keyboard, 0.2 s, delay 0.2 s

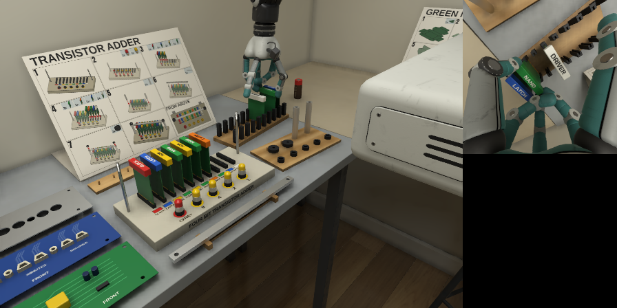R 73 342 965, -6 100 -6, -75 0 66, 38, tips 0 -60 147, 111 -36 129, 6 8 143, -6 8 143, 16 5 117. Base. Camera 441, -2 50 86, 100 4 0

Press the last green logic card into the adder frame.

> r5 x15
